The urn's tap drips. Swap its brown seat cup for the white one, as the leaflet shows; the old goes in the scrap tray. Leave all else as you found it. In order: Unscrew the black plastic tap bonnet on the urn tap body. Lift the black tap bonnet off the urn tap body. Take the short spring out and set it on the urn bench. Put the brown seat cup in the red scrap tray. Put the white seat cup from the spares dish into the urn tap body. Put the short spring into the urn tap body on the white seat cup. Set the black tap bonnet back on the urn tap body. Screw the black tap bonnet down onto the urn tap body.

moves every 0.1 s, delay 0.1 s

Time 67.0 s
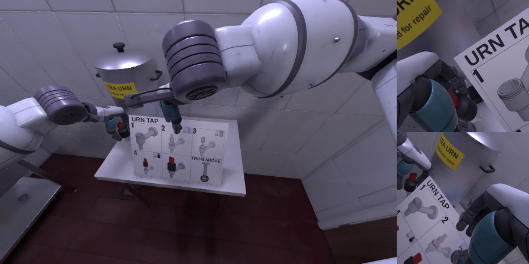C547 R482572328498600505460494591036t521530653i533586654m509587654e606519330 L415608352498600500475499403050t521477653i534407655m509407655e336560237

L499499501500516498500
hold
hold
hold
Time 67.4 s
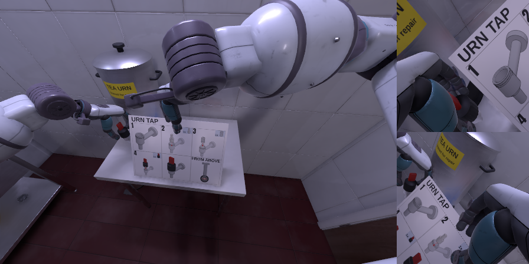C547 R482572328498600505460494591036t521530653i533586654m509587654e606519330 L415608352500600500456500410048t521476653i533407655m509407654e336559236

Lt500499500i500501500
Lt500495500i500505500m501504500
Li500506500m501505500
L500501500500499500500t500495500i500506500m500505500
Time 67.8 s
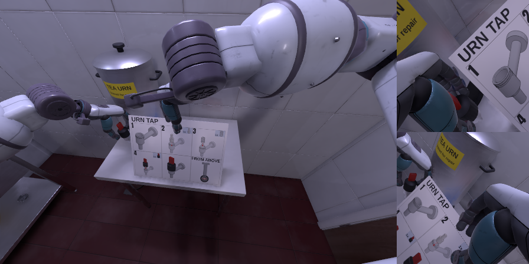C547 R482572328498600505460494591036t521530653i533586654m509587654e606519330 L415608352500600500456500410041t521472653i533412655m509411654e336559236

Lt500496500i500506500m500505500
L500500500500498500500t500496500i500506500m500505500
L500500500500496500500t500501500i500501500m500505500
L500500500500491500500t500499500i500503500m500501500
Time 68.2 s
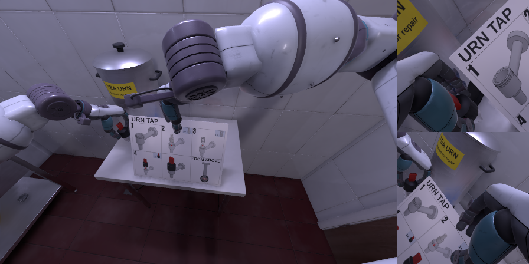C547 R482572328498600505460494591036t521530653i533586654m509587654e606519330 L415608352500600500458500409035t521470654i534415655m509415655e336559236

L500500499500480501500t501490498i499506499m500503499
L500499499500468501500t502482496i499510498m499506498
L500499499500457501500t503477494i498513496m499510496
L500499499500451501500
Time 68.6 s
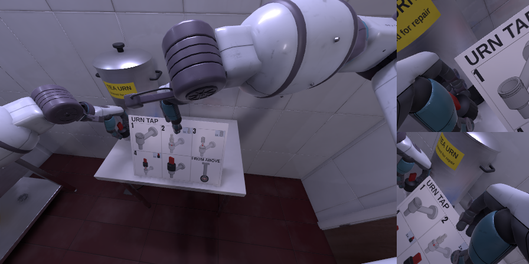C547 R482572328498600505460494591036t521530653i533586654m509587654e606519330 L415608352500600499490499401033t521469653i534416655m509416655e336561237

L501498499500447501500t503478494i498514496m500511496
L501497500500444502500
L501497499500456502500
L501497500500477502500
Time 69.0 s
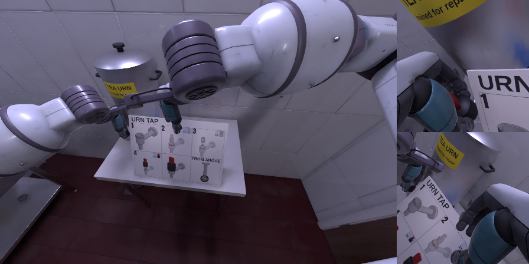C547 R482572328498600505460494591036t521530653i533586654m509587654e606518330 L415608351501600500563499423032t520468653i534416655m509417654e345572254

hold
L500497499
hold
Lt502484497i499510498m500507498
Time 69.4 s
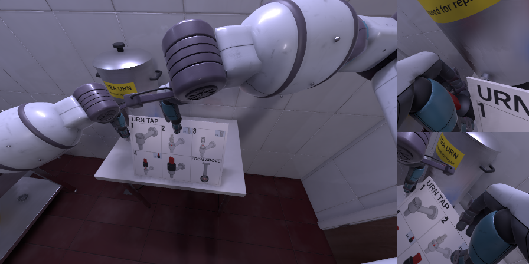C547 R482572328498600505460494591036t521530653i533586654m509587654e606519330 L415608352501600500568500426032t521468653i534416655m509417654e347573256

L500498500t500495499i500503499m500502499
L500499501500502500500t500501500i500499500m500499500
L501500501500504500500
L501500501500505500500i499499500m500499500
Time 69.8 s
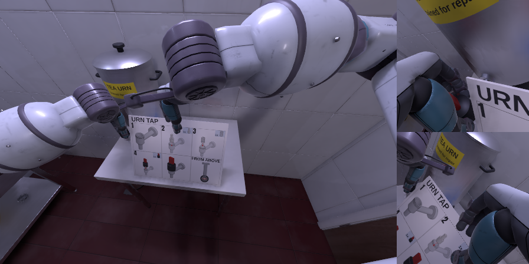C547 R482572328498600505460494591036t521530653i533586654m509587654e606519330 L415607352500600500566500425035t520471653i535415655m509415655e347573256

L500501500500509500500t500500499i500499500e494493492
L500501500500517500500t500503500i500496500m500497500
L499501500500533500500t500506500i500493500m500492500
L499500499500547499500t501507500m500493500
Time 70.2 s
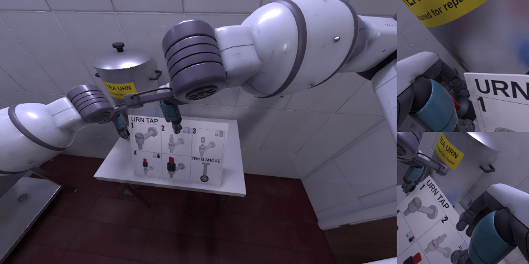C547 R482572328498600505460494591036t521530653i533586654m509587654e606519330 L415608352499600499552500415040t521473653i534412655m509413655e344571253

L498499499500550498500t501504500m500496500e479472459
L499499499500547498500t501500500
L499499501500543498500t500499500e489479478
L500500501500538498500t500499500
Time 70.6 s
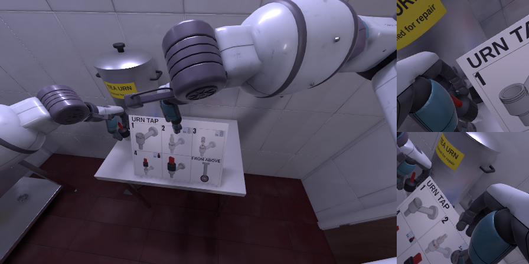C547 R482572328498600505460494591036t521530653i533586654m509587654e606519330 L415608352498600499481499402049t521477653i534407655m509407655e337560238

L499499501501528498500
L499500500500515498500
hold
L501500500500501499500
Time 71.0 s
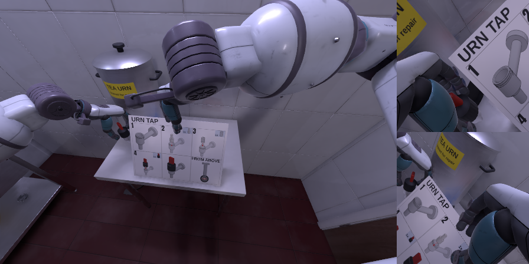C547 R482572328498600505460494591036t521530653i533586654m509587654e606519330 L415608352500600500456500410049t521477653i534407655m509407655e336559236

Li500501499
Lt500499500i500503499m500502500
Lt500496500i500506500m500505500
Lt500495500i500504500m500506500
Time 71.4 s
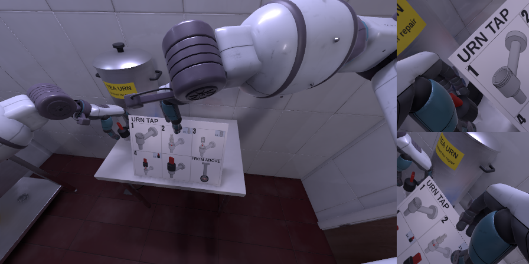C547 R482572328498600505460494591036t521530653i533586654m509587654e606519330 L415608352500600500456500410047t521476653i534409654m509408655e336559236

L500500500500499500500i500505500m500506500
Lt500496500i500505500m500506500
L500500500500498500500t500496500i500505500m500506500
L500500500500498500500t499500500i499500500m500501500
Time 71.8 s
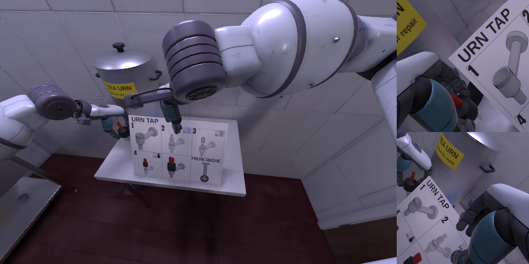C547 R482572328498600505460494591036t521530653i533586654m509587654e606519330 L415608352500600500457500410036t522471653i534415655m509416655e336559236

L500500499500496500500t500494499i499503499m500503498
L500500499500494500500t501486497i499506498m499507497
L500500499500483500500t502479494i499510497m499510496
L500499500500470501500t503480495
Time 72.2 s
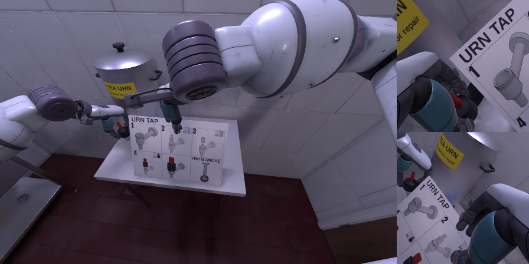C547 R482572328498600505460494591036t521530653i533586654m509587654e606519330 L415608352500600500463500407033t521470653i534416654m509416654e336559236

L501499500500459501500i499511497m500511496
L501498500500452501500
L501498500500448501500i498511498
L501497500500444502500
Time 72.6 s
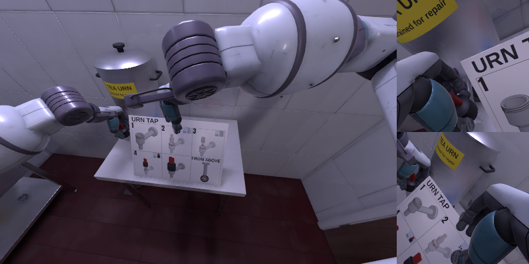C547 R482572328498600505460494591036t521530653i533586654m509587654e606519330 L415608352501600500521499402032t521469653i534416654m509417654e338563241

L502497500500452502500
L502497500500472502500
L501497500
hold
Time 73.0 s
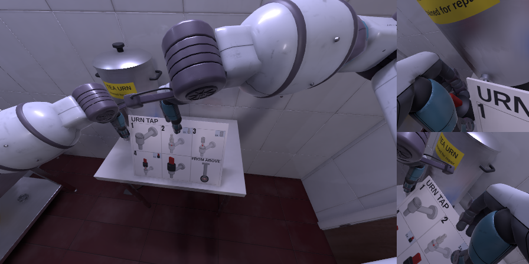C547 R482572328498600505460495591036t521530653i533586654m509587654e606518329 L415607352501600500568500427032t521469653i534417655m509417654e346572256

hold
L501498500t502484496i499508497m499509497
L502499501500502500500t501494499i500503499m500503499
L502499501500504500500t500501500i500499500m501500500
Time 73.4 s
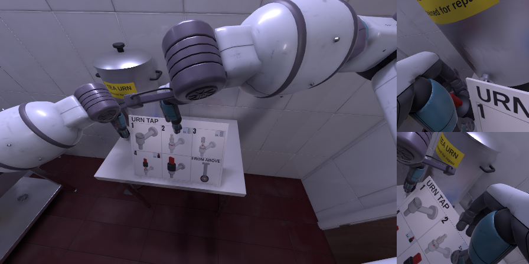C547 R482572328498600505460494591036t521530653i533586654m509587654e606519330 L415607352500600500568500426033t521469653i534416654m509417654e347572257

L502500500500506500500m500499500
L502500500500509500500i500499500
L501501500500515500500t500501500i500499500m500499500
L501501500499531499500t500503500i500498500m500498500e482482471
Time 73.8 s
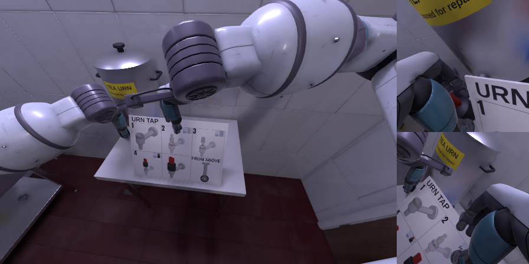C547 R482572328498600505460494591036t521530653i533586654m509587654e606519330 L416608352500600500557500418037t521471653i534415655m509414655e345571254

L500500499499546499500t500507500i500493500m500493499
L499499498500551499500m500492499
L498500498501548498500t501503500m500495500e483477464
L498500500501543497500t501500500m500499500
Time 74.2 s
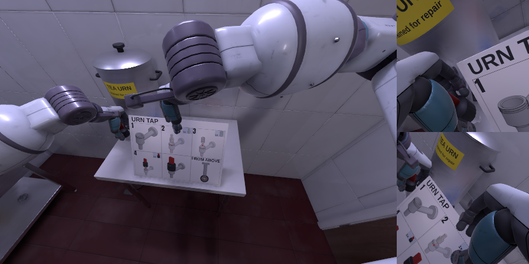C547 R482572328498600505460494591036t521530653i533586654m509587654e606519330 L416608352498600499496499400050t521477653i534408655m509407654e338562240

L498499501500537498500
L499500501500529498500t500499500m500501500
L499500501500517498500
L499500500
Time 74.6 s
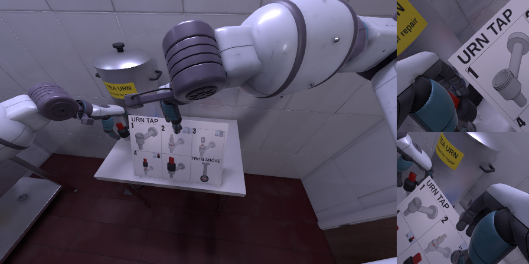C547 R482572328498600505460494591036t521530653i533586654m509587654e606519330 L415607352499600500458500409049t522476653i534408655m509407654e336559236

hold
hold
hold
hold
Lt500498500i500503500m500502500
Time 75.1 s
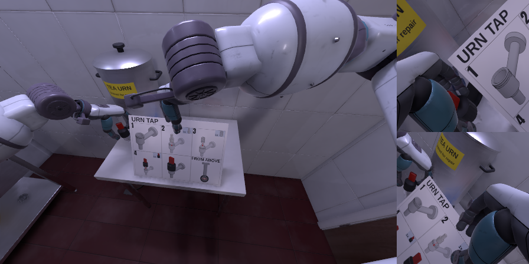C547 R482572328498600505460494591036t521530653i533586654m509587654e606519330 L415607352500600500456500410048t522476653i534408655m509408654e336559236

L500500499500499500500t500496500i500505500m500504500
Lt500496500i500505500m500504500
L500500500500499501500t500496500i500505500m500504500
L500500500500499501500t500497500i500505500m500504500
L501500500500498500500t500497500i500505500m500504500
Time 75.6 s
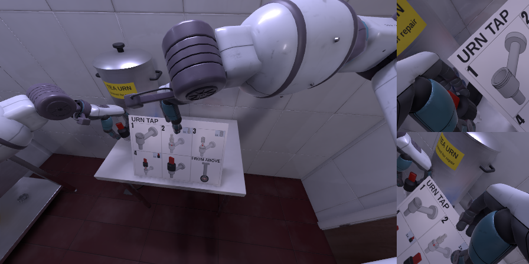C547 R482572328498600505460494591036t521530653i533586654m509587654e606519330 L415607352500600500457500410039t522472653i534413655m509412654e336559236

L500500500500496500500t500497500i500501500m500504500e499496500
L500500500500492500500t500498500i500502500m500501500
L500500500500480500500t501490498i499506499m500504499
L501500500500467500500t501486497i499508498m500506498
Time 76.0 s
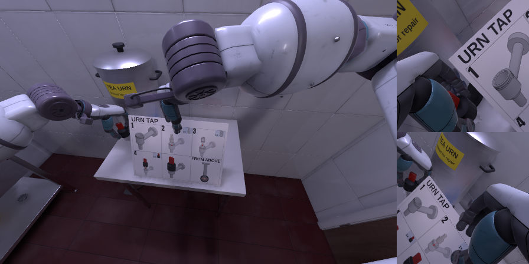C547 R482572328498600505460494591036t521530653i533586654m509587654e606519330 L415607352500600500462500407036t521471653i534416655m509415655e336558236

L501499500500457501500t502485497i499508498m500507498
L501499501500451501500t502484496i499509497m499508497
L501498501500447502500t503483496i498510497m499509497
L501498501500444502500t503481495
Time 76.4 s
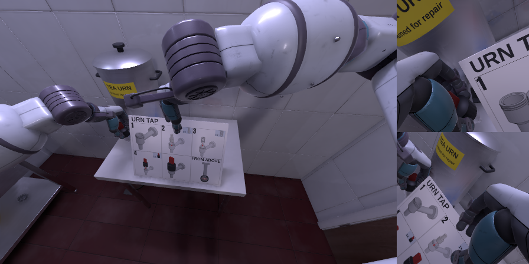C547 R482572328498600505460494591036t521530653i533586654m509587654e606519330 L416607352501600499525499403033t521469653i534417654m509415654e340565246

L501497501501455502500m500509497
L501497501500477502500
L500497500500493502500
hold
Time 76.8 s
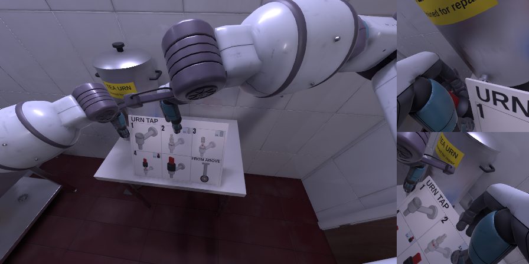C547 R482572328498600505460495591036t521530653i533586654m509587654e605518329 L416607352501600500567499426033t521469653i533417654m509415654e346571256

hold
L500498500500501500500t501487497i499507498m500506498
L500499500500502500500t500496499i500502499m500502499
L500500500500504500500t500501500i500499500m500499500
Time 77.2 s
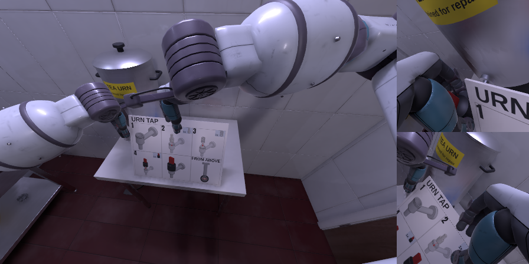C547 R482572328498600505460494591036t521530653i533586654m509587654e606519330 L416607352500600500568500426033t522469653i533416654m509415654e346571257

L500501500500506500500
L500501500500509500500i500499500m500499500
L500501500500515500500t500501500i500499500m500499500
L499501500499531500500t500503500i500497500m500496500
